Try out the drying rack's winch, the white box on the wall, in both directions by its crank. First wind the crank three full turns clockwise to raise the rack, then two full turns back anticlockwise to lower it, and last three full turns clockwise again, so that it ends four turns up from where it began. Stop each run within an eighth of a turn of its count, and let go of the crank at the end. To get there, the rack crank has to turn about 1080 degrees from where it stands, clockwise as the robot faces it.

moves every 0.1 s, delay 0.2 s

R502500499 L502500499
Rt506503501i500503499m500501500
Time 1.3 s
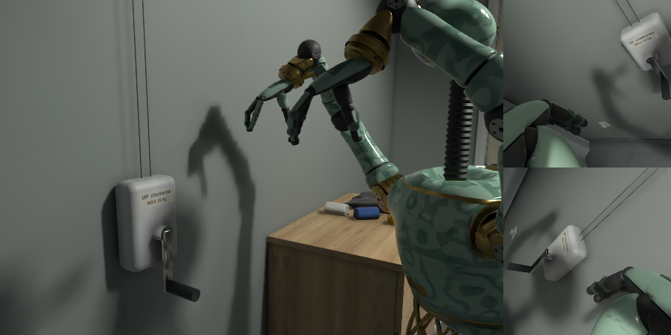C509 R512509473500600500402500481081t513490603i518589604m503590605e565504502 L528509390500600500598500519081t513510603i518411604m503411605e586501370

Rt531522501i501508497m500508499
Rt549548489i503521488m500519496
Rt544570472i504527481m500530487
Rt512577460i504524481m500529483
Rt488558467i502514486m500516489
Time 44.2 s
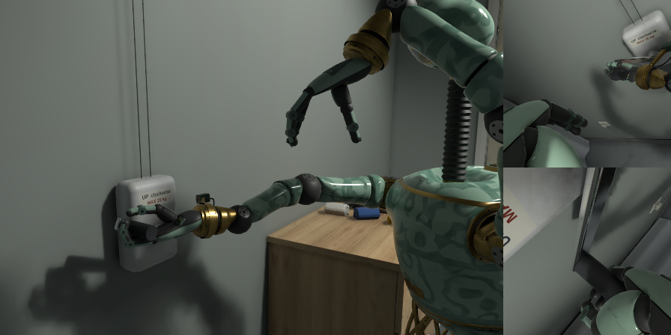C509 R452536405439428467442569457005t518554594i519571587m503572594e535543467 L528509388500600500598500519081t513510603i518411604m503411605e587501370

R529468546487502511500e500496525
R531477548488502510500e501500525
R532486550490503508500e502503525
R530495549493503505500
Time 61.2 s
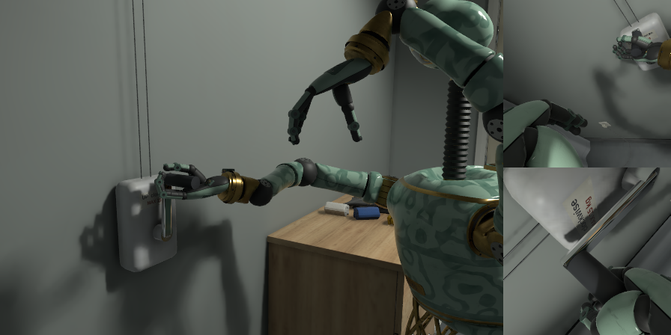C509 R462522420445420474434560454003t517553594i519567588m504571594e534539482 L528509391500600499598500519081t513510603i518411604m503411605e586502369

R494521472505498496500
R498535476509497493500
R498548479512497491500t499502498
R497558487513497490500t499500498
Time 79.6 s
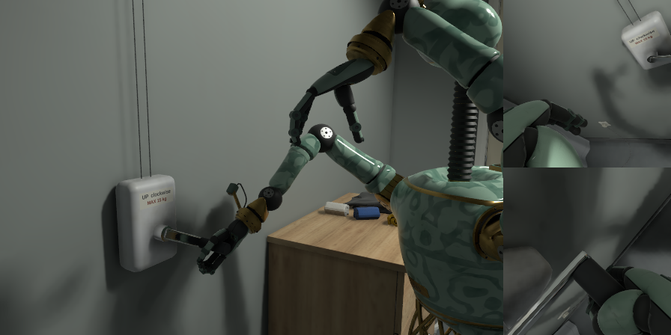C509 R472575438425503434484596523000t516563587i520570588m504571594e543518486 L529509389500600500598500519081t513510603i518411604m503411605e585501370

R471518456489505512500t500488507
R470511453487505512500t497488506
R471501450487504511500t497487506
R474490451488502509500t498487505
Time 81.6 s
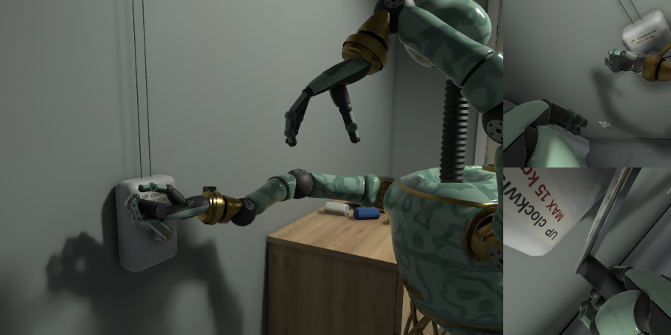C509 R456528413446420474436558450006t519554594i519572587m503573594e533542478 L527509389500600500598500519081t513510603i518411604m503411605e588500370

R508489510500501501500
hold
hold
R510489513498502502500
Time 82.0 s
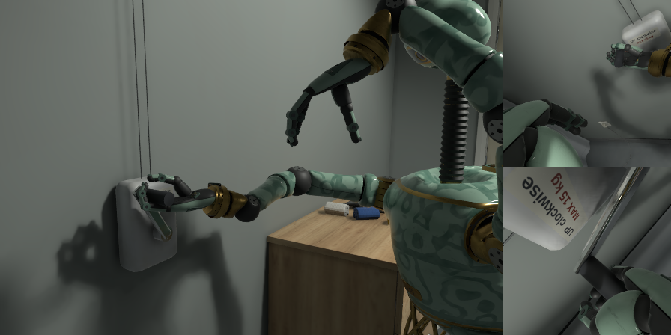C509 R458526416449417477434555448006t519554594i519572587m503573594e534542482 L528509389500600500598500519081t513510603i518411604m503411605e588500370

R513488519495503504500
R517487525493503504500
R520486530493503504500
R523489535493503504500
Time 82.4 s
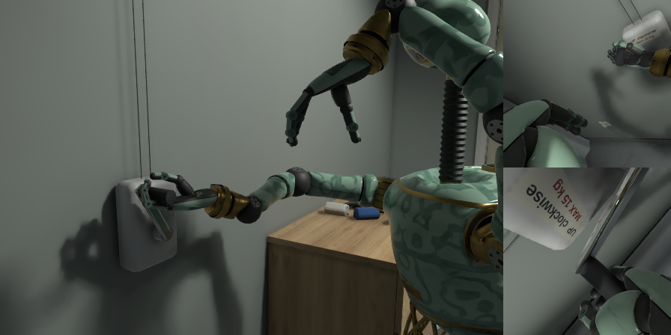C509 R460525418451415482432550447006t519554594i519572587m503573594e534543483 L528509388500600500598500519081t513510603i518411604m503411605e588500370

R525493539493502504500
R526499541495502503500
R526506542497502501500
R524513541500502499500
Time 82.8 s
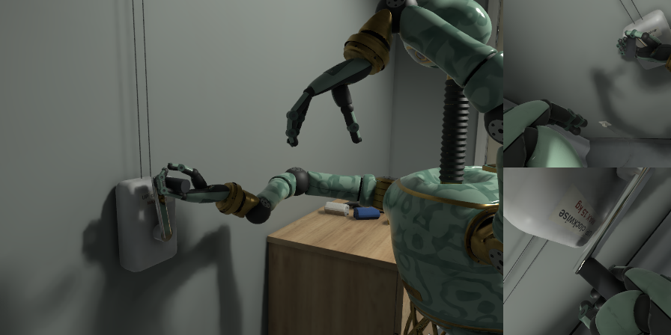C509 R467522428457410494428539443007t519554594i519573588m503573594e535544492 L528509388500600500598500520081t513510603i518411604m503411605e588500370

R521520538503502497500
R518525533507502495500
R515527527510501493500
R510526521513501490500
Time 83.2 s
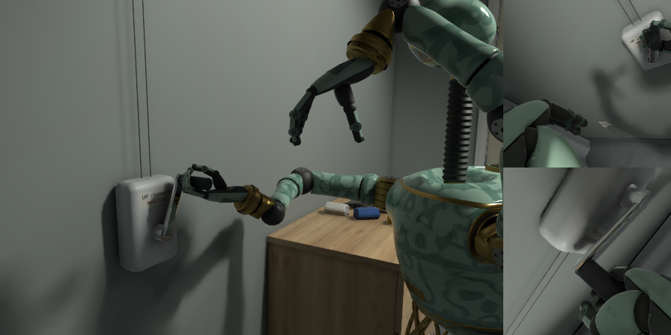C509 R476526442458409497426536443007t519554594i518574588m504572594e539547505 L529509389500600500598500519081t513510603i518411604m503411605e588500371

R506523515515501488500
R501518507517500488500
R496513500518500487500
R493509495518500486500
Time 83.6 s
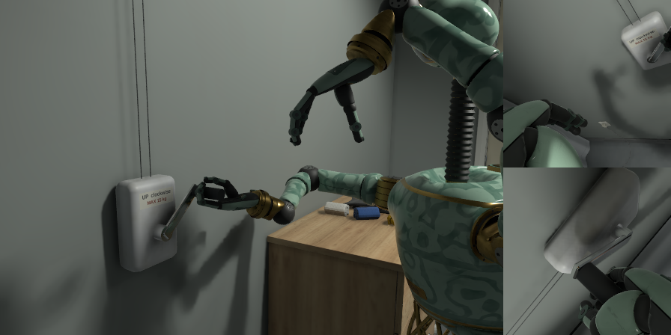C509 R480533447451415484430550449006t519554594i517572590m504571594e544547514 L529509389500600500598500519081t513510603i518411604m503411605e587501371

R491505491518499486500
R490502489517498487500
R492501485516498488500t499501499
R495502486516498489500t498502499
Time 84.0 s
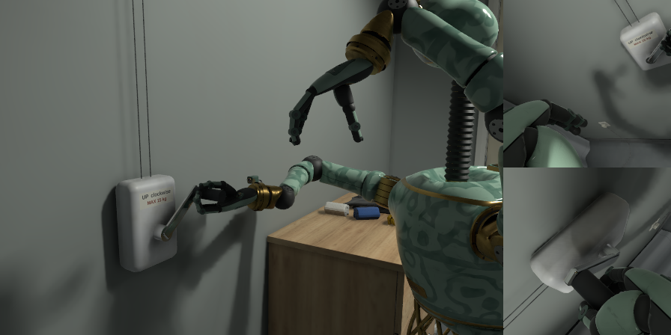C509 R476536444438431463441572464004t519553594i519568589m504571594e545539513 L529509390500600500598500519081t513510603i518411604m503411605e586501370

R498506492516498489500t499502499
R503511501515499489500t500501500
R507517509515499489500t500501500
R510524516514499488500t499504498
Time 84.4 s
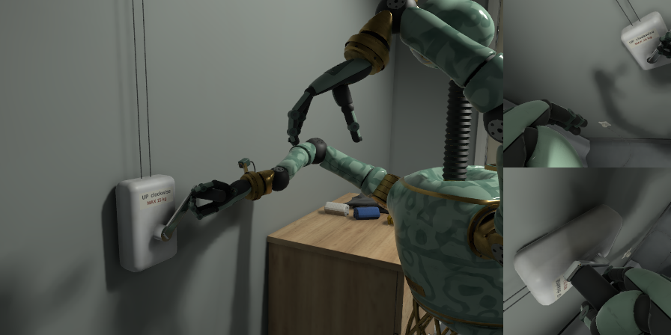C509 R473538439430453446455587482003t518554594i520567588m504571594e547525507 L528509389500600500598500520081t513510603i518411604m503411605e586501369

R513531522513499488500t499512493 L501500505
R512537520512498489500t498521485
R508541515510499490500t497525481
R503545506509499491500t498524482
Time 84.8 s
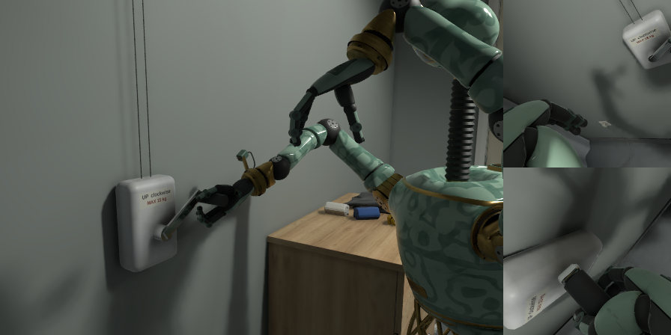C509 R475545442426478436470595502012t518545599i520567588m504571594e554513503 L529509388500600500598500519081t513510603i518411604m503411605e586501369

R498549497507499492500
R494552488506500495500
R491552484504501497500
R489549481502501498500
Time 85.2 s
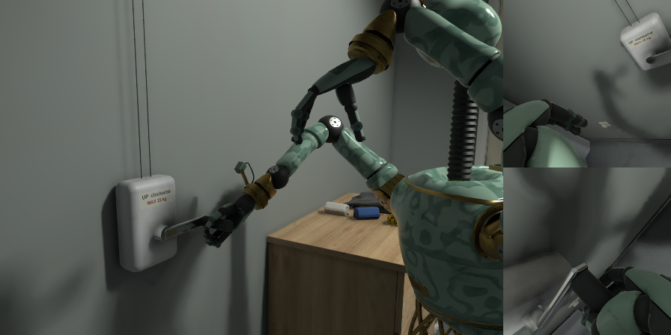C509 R476561444426497433481597516004t514553594i520567588m504571594e551512496 L530509390500600500598500519081t513510603i518411604m503411605e586501370

R485543475500502501500
R479535467497504506500e475544474
R474526460493505510500e479548474
R472518456488505512500e484551476
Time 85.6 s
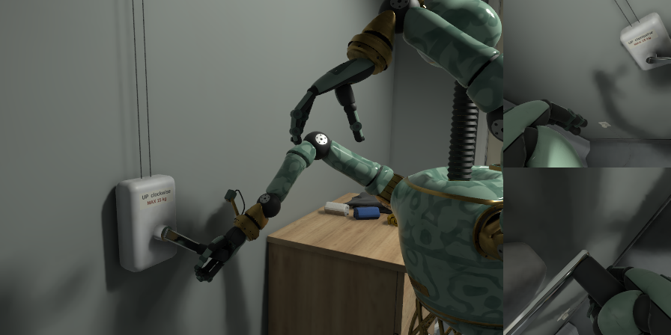C509 R471578436424503435484596523000t514561588i520568588m504571594e540523486 L530509390500600500598500519081t513510603i518411604m503411605e585501370

R470511453486505512500e490550473
R470502450487504510500e497543471
R473492452488502508500e503531469
R480478458488500506500e506518472 Le501496507
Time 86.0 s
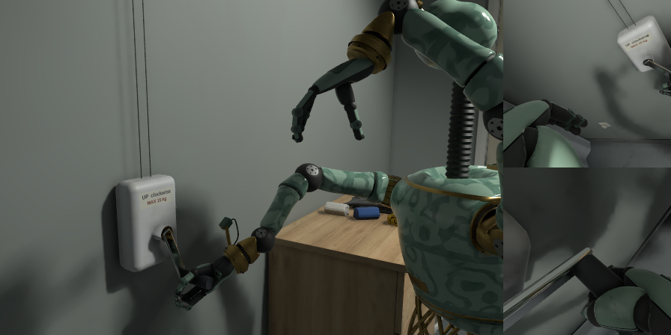C509 R462585424421481441469594511000t516560588i520569588m504571594e534544475 L530508393500600499598500519081t513510603i518411604m503411605e585502369

R488466467488499505500t500508493
R494454478489500504500
R500443487490500504500t501507494
R504438497489501505500
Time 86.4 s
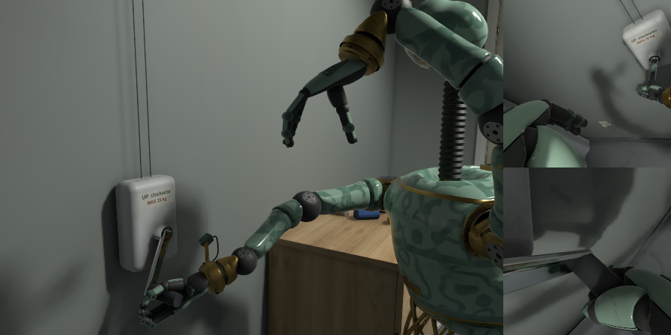C509 R451579407426462444458591494000t516562587i520570588m504571594e536555462 L526510388501600500598499520081t513510603i518411604m503411605e586502368

R506443504487501505500
R505446509486501507500
R508449513486500508500
R513451520486499509500
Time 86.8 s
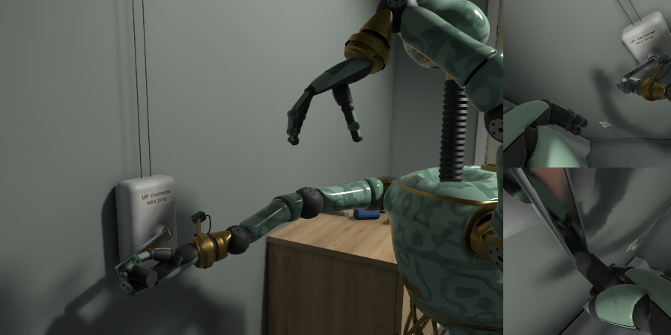C509 R449556400432446451450584477000t517565585i520573587m504573594e536550460 L528509389500600500598500519081t513510603i518411604m503411605e588501369

R517452526486500510500
R520456531486500510500
R522460534488500509500
R522467533491500507500
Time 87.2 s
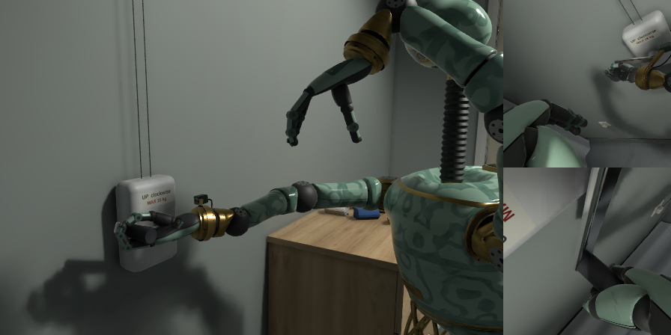C509 R452535406442426467439567457000t517565585i520573587m503573594e533548472 L528509388500600500598500519081t513510603i518411604m503411605e588500370

R520473529493500505500
R515481520
R510487513499501502500
R508490510
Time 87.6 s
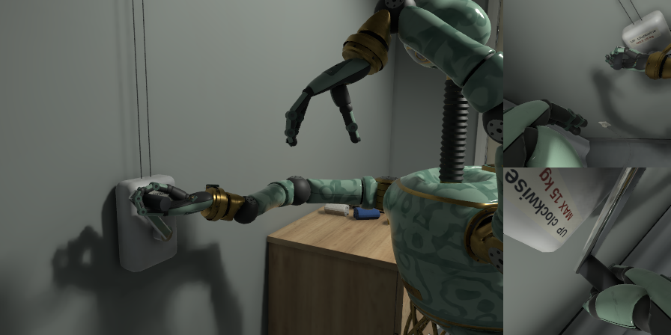C509 R458526415448418476435556449000t517565585i520573587m503574594e533547481 L528509389500600500598500519081t513510603i518411604m503411605e588500370

hold
R507490508501500500500t505504494
Rt504492506
Rt504490507
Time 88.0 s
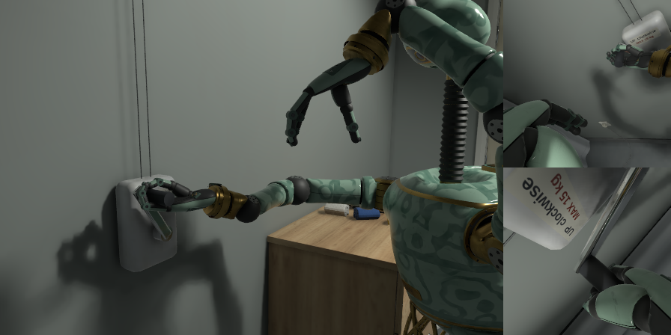C509 R458526416449417478434554448000t517565585i520573587m503574594e533548482 L528509388500600500598500519081t513510603i518411604m503411605e588500370

Rt505490507
hold
R508490508t503496502
Rt503498502
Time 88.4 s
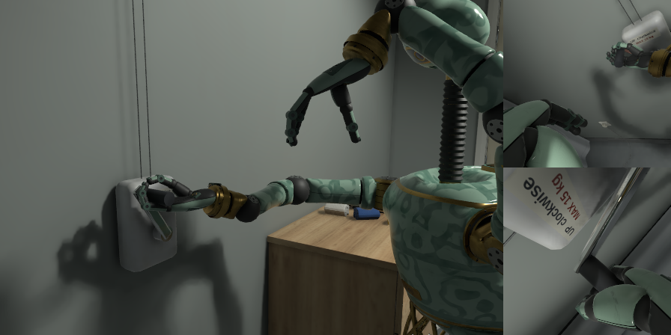C509 R458526416450417477434554448004t522557591i520573587m503574594e533548483 L528509389500600500598500519081t513510603i518411604m503411605e588500370

hold
Rt503499501
hold
Rt503500500
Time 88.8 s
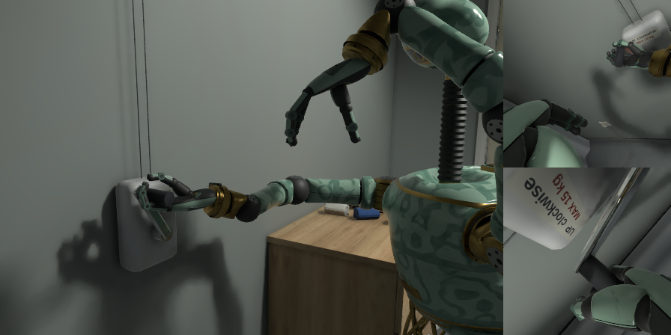C509 R459525416450417477434554448007t526553594i520573587m503574594e533547483 L528509389500600500598500519081t513510603i518411604m503411605e588500370

R508490508
Rt499500500
Rt503499499
Rt499500500
Rt502500500
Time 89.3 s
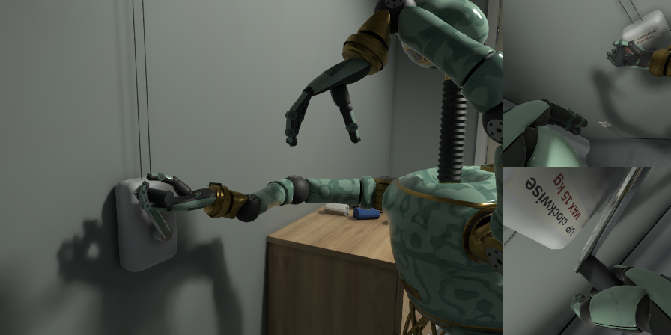C509 R459525416450417477434554448007t529553594i520573587m503574594e533547483 L528509389500600500598500519081t513510603i518411604m503411605e588500370

Rt502500500
hold
Rt502500499
Rt502500499
Rt502500499
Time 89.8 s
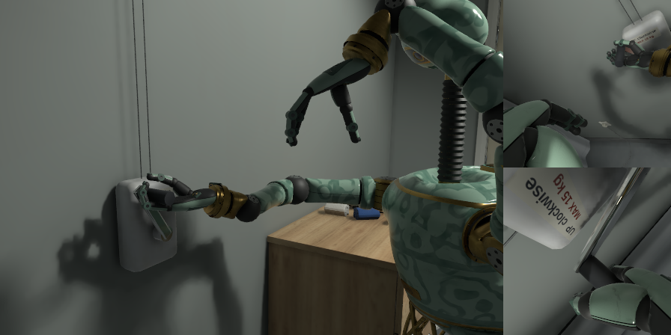C509 R459525416450417477434554448008t532553593i520573587m503574594e533547483 L528509389500600500598500519081t513510603i518411604m503411605e589500369

Rt502500500
Rt502500500
Rt502500500
Rt502500499
Rt502500499
Rt512487504
Rt507474509 L506500504
Rt507475507
Rt504479503
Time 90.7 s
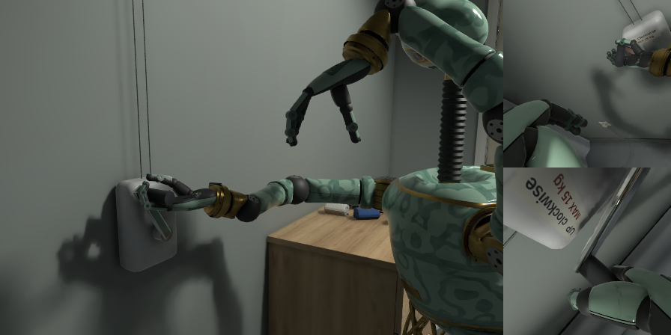C509 R459525416450417477434554448013t541548594i520573587m503574594e533547483 L528509389500600500598500519081t513510603i518411604m503411605e589500369

Rt501481501
Rt497481501
Rt485485504
Rt481492504
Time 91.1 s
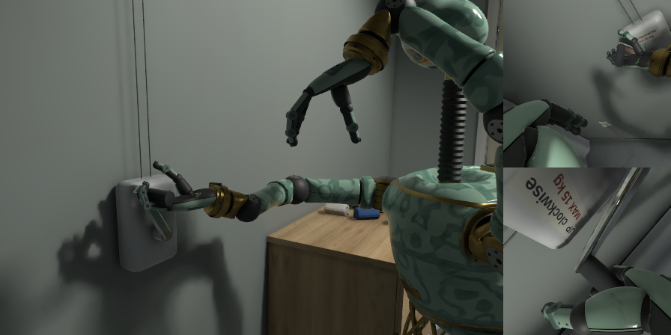C509 R459525416450417477434554448036t546524600i520573587m503574594e533547483 L528509389500600500598500519081t513510603i518411604m503411605e589500369

Rt480497503
Rt481500501
Rt485501500
hold
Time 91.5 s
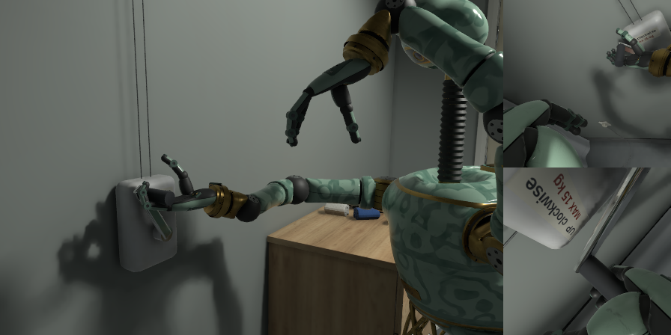C509 R459525416450417477434554448050t528510604i520573587m503574594e533547483 L528509389500600500598500519081t513510603i518411604m503411605e589500369

R508491508
Rt498500500
hold
Rt499506500
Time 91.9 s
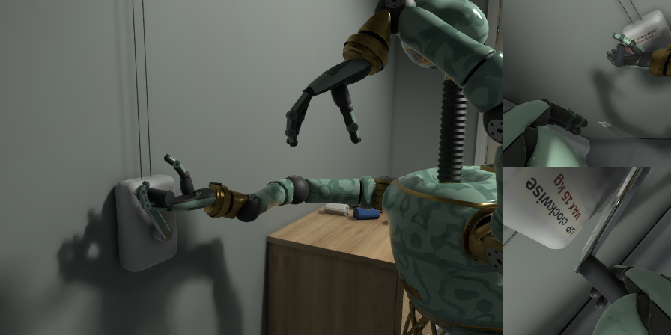C509 R459525416450416477434554448049t513511604i520573587m503574594e533547483 L528509389500600500598500519081t513510603i518411604m503411605e589500369

Rt500519500
Rt502530496
Rt504532492
Rt504528489
R508490507
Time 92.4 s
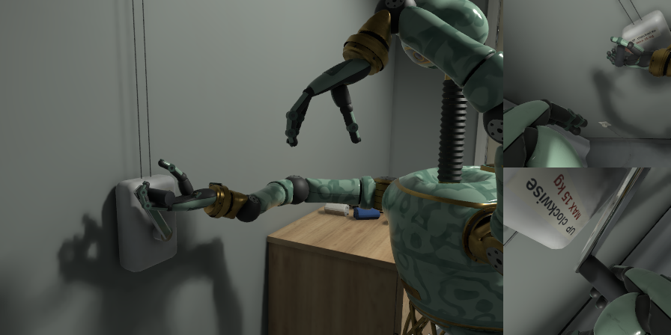C509 R459525416450416477434554448029t513532603i520573587m503574594e533547483 L528509389500600500598500519081t513510603i518411604m503411605e589500369

hold
Rt501504498
hold
hold
